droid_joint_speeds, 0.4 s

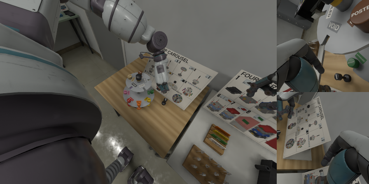R joints 89 58 -49 124 81 -75 -2, 621 -163 315, 10 -6 -99, 50 86 0, 16, tips 21 33 153, 23 83 154, 9 55 93. L joints -36 122 42 121 142 -43 -123, 537 163 161, 29 -32 -90, 74 67 0, 19, tips 21 -31 153, 22 -86 154, 8 -54 93. Torso joints 440. Base. Head 44 57. Camera 185 49 621, 39 38 -84, 69 -72 0

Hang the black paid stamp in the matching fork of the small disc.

[0.00, 0.00, 0.00, 0.00, 0.00, 0.00, 0.00, 0.87, 0.000, 0.000, 0.000, 0.000, 0.000, 0.000, 0.000, 0.000, 0.000, -0.32, 0.17, 0.19, -0.09, 0.04, -0.06, -0.42, 0.84, 0.000, 0.000, 0.000, 0.000, 0.000, 0.000, 0.000, 0.000, 0.000, 0.000, 0.000, 0.000, 0.000, 0.00, 0.00]
